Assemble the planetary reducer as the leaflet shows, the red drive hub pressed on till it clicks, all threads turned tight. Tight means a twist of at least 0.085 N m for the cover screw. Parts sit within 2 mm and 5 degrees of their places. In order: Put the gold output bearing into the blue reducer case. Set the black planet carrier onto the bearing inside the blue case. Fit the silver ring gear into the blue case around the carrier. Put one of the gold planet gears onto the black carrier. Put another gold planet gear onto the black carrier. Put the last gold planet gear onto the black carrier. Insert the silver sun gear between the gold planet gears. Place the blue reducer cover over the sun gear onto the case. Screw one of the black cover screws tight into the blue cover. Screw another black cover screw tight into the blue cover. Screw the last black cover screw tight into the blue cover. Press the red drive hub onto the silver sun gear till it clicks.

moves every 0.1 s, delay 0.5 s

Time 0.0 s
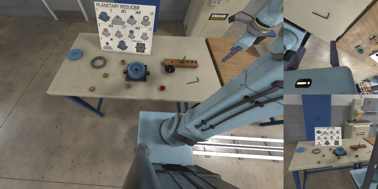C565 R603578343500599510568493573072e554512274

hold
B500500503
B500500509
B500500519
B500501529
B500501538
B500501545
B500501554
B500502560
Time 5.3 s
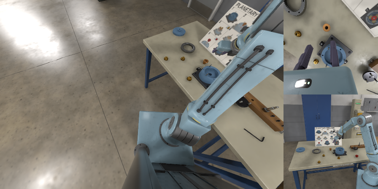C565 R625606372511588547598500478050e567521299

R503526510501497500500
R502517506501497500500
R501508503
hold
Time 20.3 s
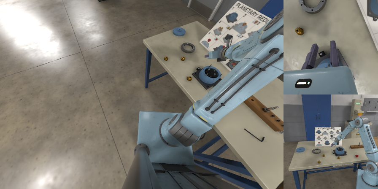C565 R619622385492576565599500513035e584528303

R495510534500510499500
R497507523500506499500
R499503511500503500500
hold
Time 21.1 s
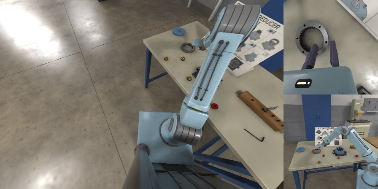C565 R614632420514577563598500479035e570544332

R499513513
R499514513
R499513509
R500511505
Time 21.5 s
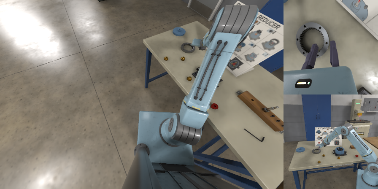C565 R614632421514577563598500478035e570546334

R500509502
R500509501
R500505500
hold
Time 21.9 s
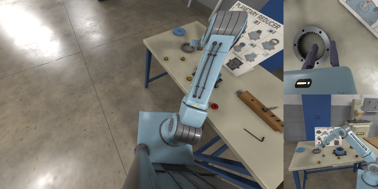C565 R614638426514577563598500478035e570550337

hold
R500500500500500500466
hold
hold
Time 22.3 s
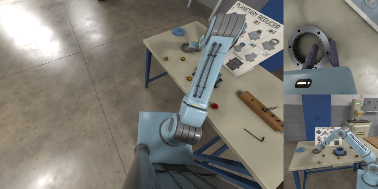C565 R614642426514577563598500479035e572553339

hold
hold
hold
hold
hold
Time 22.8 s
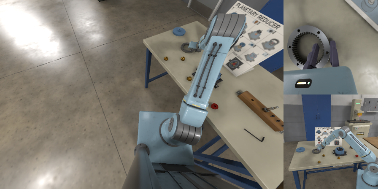C565 R614642426514577563598500479027e572553339

R500492500
R501482499
R501469492
R503463482
R507469467501501501500
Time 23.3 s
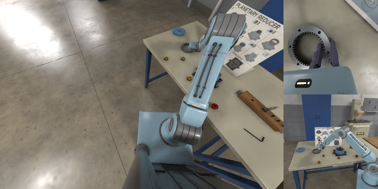C565 R614641426514577563598500479020e572553339

R510480455
R511485450500501501500
R511485450e514474461
R510486450500501501500
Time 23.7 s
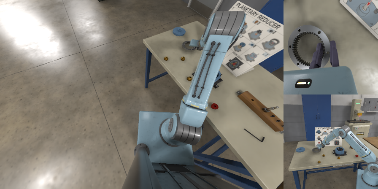C565 R614635425515577562598499479020e569549337

R512486449
R510486450501501501500
R511486450
R511486450500501501500
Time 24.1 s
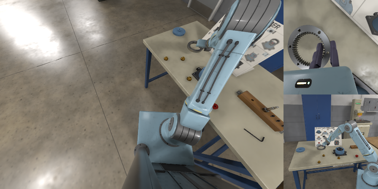C565 R618625408515577562597499478020e571536323

R511486450
R511486449500502501500
R511488451
R509497456
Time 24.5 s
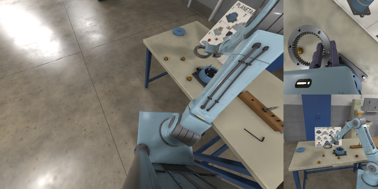C565 R623619386516577562597499477020e575526306

R508506462
R506512476
R502515490
R500510499
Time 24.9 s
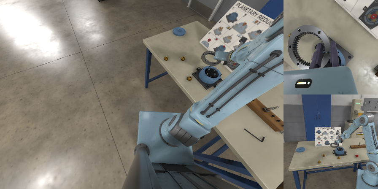C565 R628613364517577562597498475020e572520292

hold
hold
R500499499501500502500
hold
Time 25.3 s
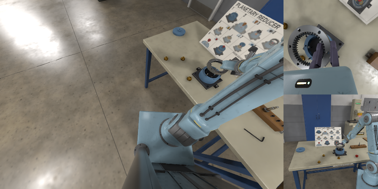C565 R631615349517577562597499475020e573518286

hold
R499504500501500502500
R499509500502500502500
R499509500
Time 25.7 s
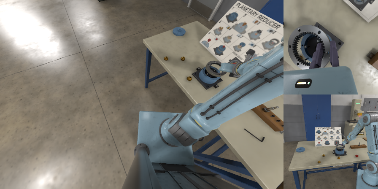C565 R631618348517577561597499475020e575519286

R499506500
R499508500
R499511499
R500511499e510504503
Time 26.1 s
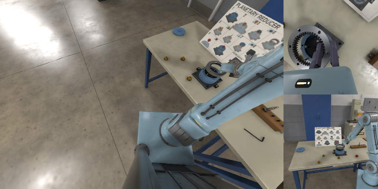C565 R631618348516577562597500475020e576519287

R500509500e509504503
R500506499e506503502
Re502502500
hold
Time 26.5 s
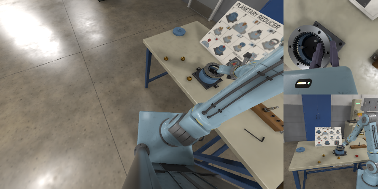C565 R631623348516576563597501475020e578520289

hold
hold
R500501500500500500510
R500500500500500500505
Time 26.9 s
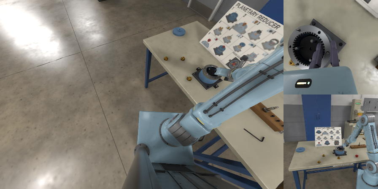C565 R631627348516576563597501475020e581522290

R500499500
R501497500
R501490500
R499483500500499500509
R490477504500498500500
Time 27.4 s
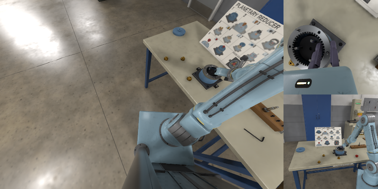C565 R631627348516576563597500475026e581522290

R481476511500496500500
R469488519500492500500
R459502525500489500500
R454508527500489500500
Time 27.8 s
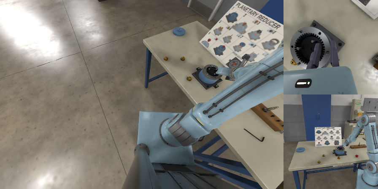C565 R631623348516576563597501475027e579520288

R453508527501489500500
R454509527501488500500
R453510527500488500500
R452509527500488500500
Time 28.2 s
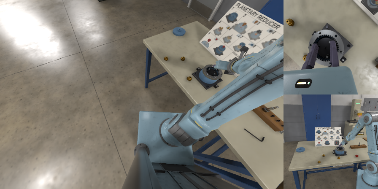C565 R621617354510576564599501484035e573518286

R453508527501488500500
R454508526501489500500
R453508526501488500500
R453508527501488500500e497508519
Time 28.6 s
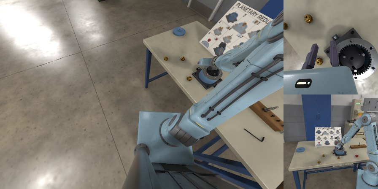C565 R601621366499575566600501501035e570518291

R454508527500489500500
R456508525500489500500
R460507522501490500500
R470505517501492500500
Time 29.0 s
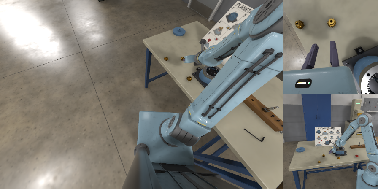C565 R577625379486575565598500521035e566521300

R479504511500495500500
R490502506
R497501502500499500500
hold
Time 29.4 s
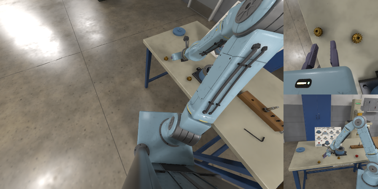C565 R559628390476575562593500536035e564525309

R501499499
hold
R500501501
R497506506
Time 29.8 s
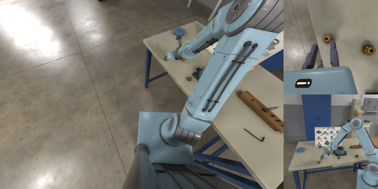C565 R553630394473575561591500541035e563527312

R493510510
R492512511
R494513509
R496512505
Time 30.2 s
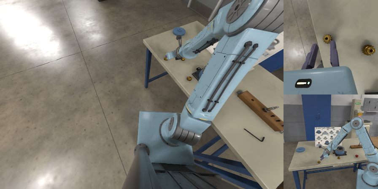C565 R553629394473575561591500541035e563526312

R498510502
R500506501
hold
R500500500
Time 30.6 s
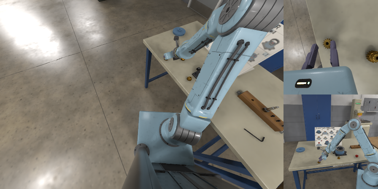C565 R550634397473575561591500541035e562529317

R500499500500500500466
R500500500
hold
hold
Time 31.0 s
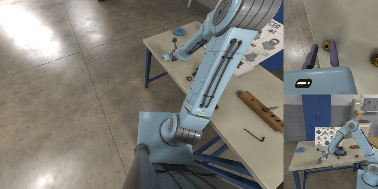C565 R550638398473575561591500541035e561532321

hold
hold
hold
hold
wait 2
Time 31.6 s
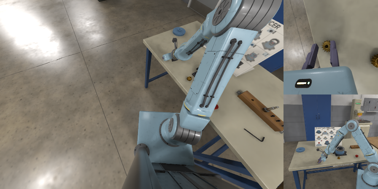C565 R550638398473575561591500541031e561532321

R500490500
R501480498
R511473492500503500500
R522472485500506501500
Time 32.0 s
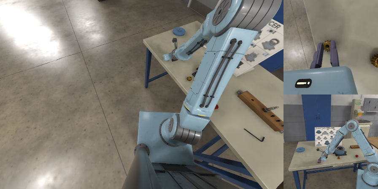C565 R550638398473575561591500541019e561532321

R534477477500508500500
R542484472500510500500e508485470
R544488470500511500500e508488472
R545488470500511500500
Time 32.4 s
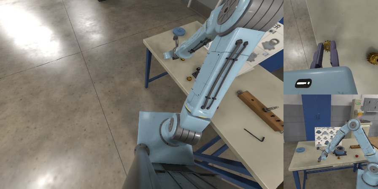C565 R550632398473575561591500541019e561530317

R545488470500511500500
R545488470500511500500
R545488469500511500500
R545487469500511500500
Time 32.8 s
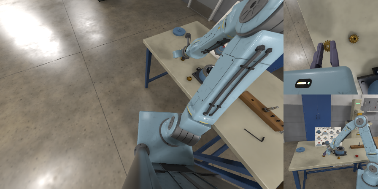C565 R568622386483574564597500526019e565521301

R546488470499511500500
R546488470499511500500
R545487470500511500500
R545488469500511499500
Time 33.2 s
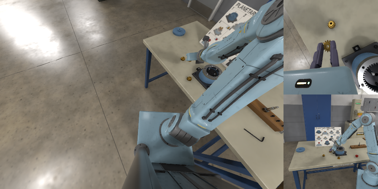C565 R586617374492574567599500512019e566518293

R542494471500511499500
R536501476500510500500
R523509485
R510515494500502500500
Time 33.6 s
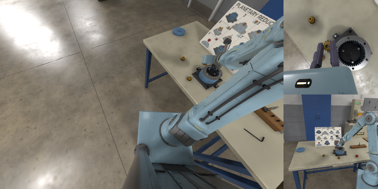C565 R608611359504575567600500493019e566515282

R502512499
hold
hold
hold
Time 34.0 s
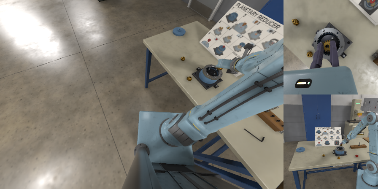C565 R622610349513575565598500480019e567515280

R501500507
R502501514
R503503517501499499500
R502504515
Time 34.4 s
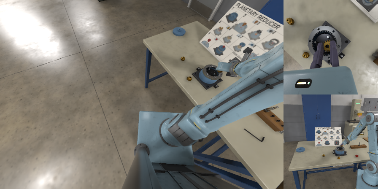C565 R624614348514575565598500479019e571516282

R501506509
R501507503
R501507499
R500507499
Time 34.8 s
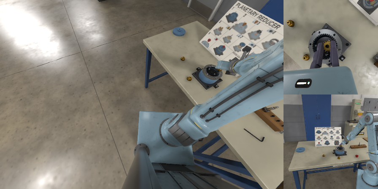C565 R624615352514575565598500480019e572517284

R500508500
R501509499
R501510499
R500510500
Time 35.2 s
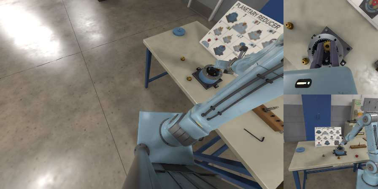C565 R625618355514574566598499480019e575519287

R500506500
hold
hold
R500501500499500500510
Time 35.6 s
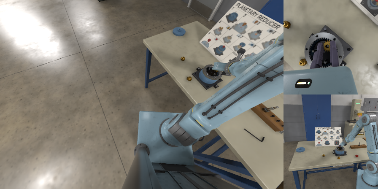C565 R625621355514574566598499480019e576520289

R500500500499500500508
R501500500
R501497500
R501490499
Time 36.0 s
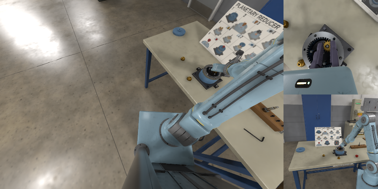C565 R625623355514574566598499480019e578521290

R499484501500500500507
R490485510500497500500
R480491520500493500500
R471500528500490500500e499502506
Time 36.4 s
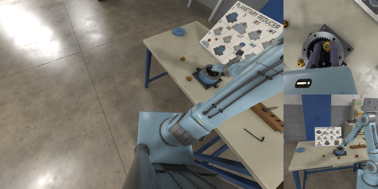C565 R625623355514574566598499480027e578521290

R465510533500488500500
R464514535500488500500
R463514536500487500500
R463514535500487500500
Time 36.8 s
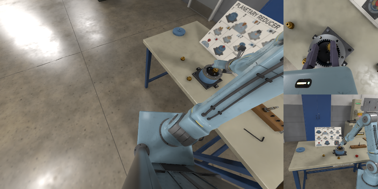C565 R621617359510574566599499485034e574519288

R464514534500488501500
R465513533500488501500
R469511529500489500500
R476509522500492500500
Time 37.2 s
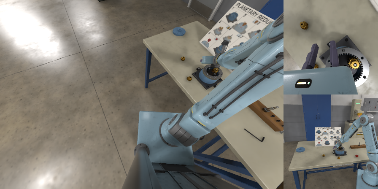C565 R608621372500574567600499501034e575521294

R485505514500495500500
R493502506
hold
R500500500
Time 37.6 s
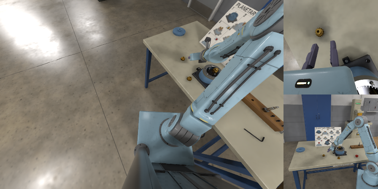C565 R590628388486575565598500521034e576527307

hold
R499501501
R497506506
R495511511
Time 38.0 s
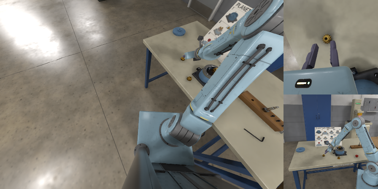C565 R586629392483575564597500526034e575528310

R494513513
R495512511
R496513506
R498511502
R500506500
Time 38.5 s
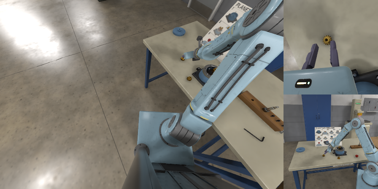C565 R586631394483574564597500526034e576529311

R500502500
hold
hold
R500500500500499500466
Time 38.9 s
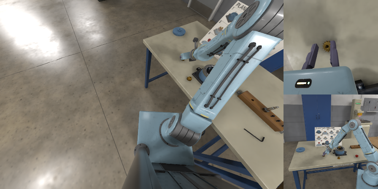C565 R583637398483575564597500526034e577533316

hold
hold
hold
hold
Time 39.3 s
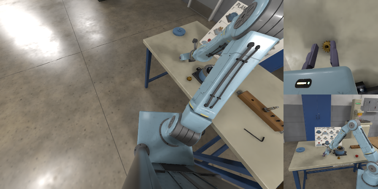C565 R583638398483575564597500526034e577534317

hold
hold
hold
R500492500
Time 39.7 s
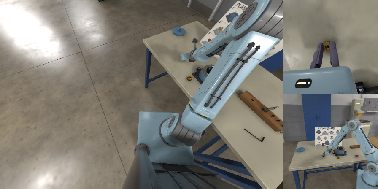C565 R583638398482575564596500527019e577534318

R501483499500501500500
R505476490500504500500
R511475480500507500500e494482474
R518477469500510500500
R523480462500512500500
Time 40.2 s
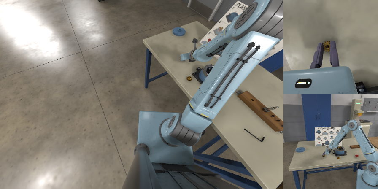C565 R583638398482575564596500527019e577534317

R523482459500514500500
R523483459500514500500
R524483458500514500500
R524483458500514500500
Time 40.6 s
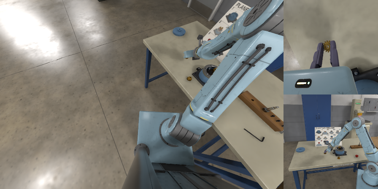C565 R588626390489575566599500517019e574526306

R524483458499514500500
R524483459499514500500
R522488462500513500500
R518494469500511500500
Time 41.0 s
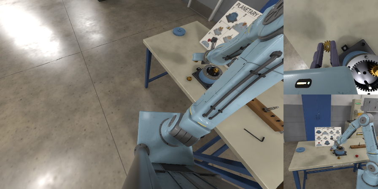C565 R597619374501574567600500499019e570520295

R511504481500507500500
R504511492
R502509499
hold
